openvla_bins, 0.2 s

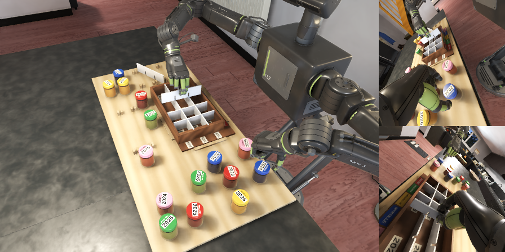R -29 -137 1073, -1 79 61, 37 57 -73, 0, tips 15 39 124, 24 53 126, 7 54 125, -10 43 56, -22 41 51. L 225 99 819, 0 72 70, 64 54 -55, 39, tips 15 -10 124, 15 -84 125, 6 -44 74, -10 -40 66, -21 -39 60. Base. Camera 759, 0 -71 -70

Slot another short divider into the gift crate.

128 129 130 130 131 125 0 128 128 128 128 128 128 128 128 128 128 128 128 128 128 128 128 128 128 128 128 128 104 128 128 128 128 128 128 128 128 128 128 128 128 128 128 128 128 128 128
